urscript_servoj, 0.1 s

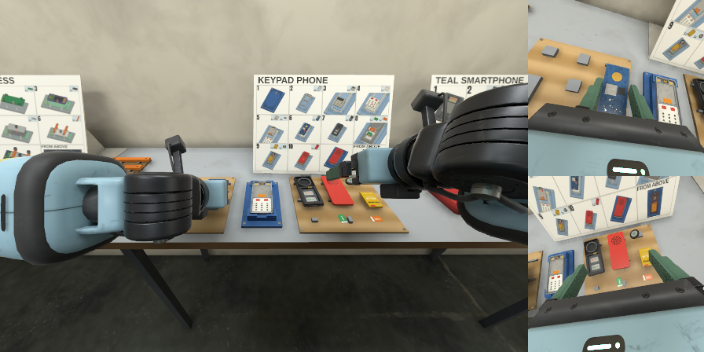R joints 116 42 -51 131 -129 108 67, 551 -194 115, 75 0 -67, 0 -100 0, 110. L joints 135 37 -91 127 -139 89 91, 585 124 50, 82 1 -57, 1 -100 0, 47. Torso joints 210. Base. Head 0 35. Camera 263 0 317, 82 0 -58, 0 -100 0
servoj([2.0188, 0.7366, -0.8903, 2.2816, -2.2454, 1.8822, 1.1647]) # right
rq_move(0) # right
servoj([2.3608, 0.6507, -1.5895, 2.2111, -2.4265, 1.5611, 1.5833]) # left
rq_move(146) # left
set_torso([0.210])
set_base([0.000, 0.000, 0.0000])
set_head([0.0007, 0.6152])

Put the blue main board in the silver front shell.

servoj([2.0270, 0.7349, -0.8847, 2.2803, -2.2383, 1.8868, 1.1632]) # right
servoj([2.3692, 0.4754, -1.5829, 2.1065, -2.4149, 1.6095, 1.6223]) # left
rq_move(151) # left
set_torso([0.206])
set_base([0.000, 0.000, 0.0001])
set_head([-0.0015, 0.6160])
